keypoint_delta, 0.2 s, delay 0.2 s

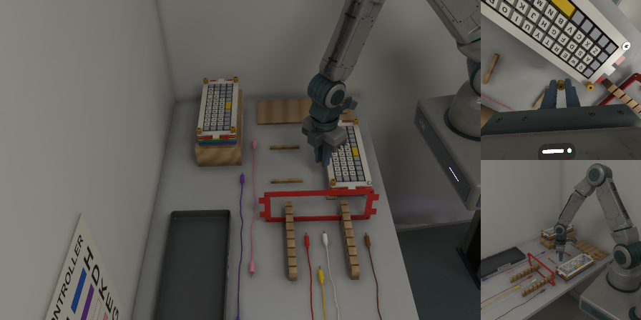R 156 901 958, 0 100 0, 64 0 -77, 14. Base. Camera 980, -5 68 73, 100 7 0

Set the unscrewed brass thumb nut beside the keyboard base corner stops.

R488549506521501496479501507
